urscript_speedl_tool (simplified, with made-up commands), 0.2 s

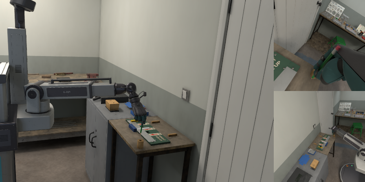R 80 589 1531, 15 98 13, 40 6 -92, 0, tips 15 39 122, 23 50 120, 7 55 123, -8 28 64, -17 31 56. Base. Camera 739, 2 24 97, 100 -7 0

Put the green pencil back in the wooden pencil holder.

speedl(in_tool([-0.035, 0.127, -0.010, -0.17, -0.10, -0.04]), a=5)
rq_move(255)
set_thumb([0.000, 0.000, 0.000])
set_index([0.000, 0.000, 0.000])
set_middle([0.000, 0.000, 0.000])
set_ring([0.000, 0.000, 0.000])
set_little([0.000, 0.000, 0.000])
set_base([0.000, 0.000, 0.00])
